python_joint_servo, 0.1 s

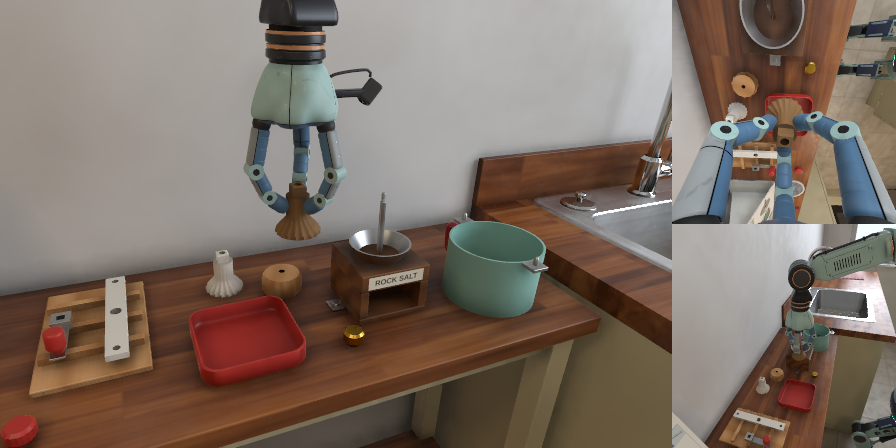R joints -10 8 90 -2 72 -138, 452 75 177, -1 0 -100, -85 53 1, 21, tips 0 -18 146, 17 10 145, -15 9 145. Torso joints 196. Base. Camera -8 287 381, 79 -45 -42, -49 -87 3
arm.servo_j([-0.171, 0.148, 1.566, -0.031, 1.253, -2.400])
arm.gripper.move(0.021)
arm.move_thumb(0.000, -0.018, 0.146)
arm.move_index(0.017, 0.010, 0.145)
arm.move_middle(-0.015, 0.009, 0.145)
torso.move(0.196)
base.move(0.000, 0.000, 0.000)

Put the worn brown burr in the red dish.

arm.servo_j([-0.252, 0.188, 1.621, -0.040, 1.159, -2.314])
arm.gripper.move(0.006)
arm.move_thumb(0.000, -0.003, 0.138)
arm.move_index(0.002, 0.000, 0.136)
arm.move_middle(0.003, -0.003, 0.134)
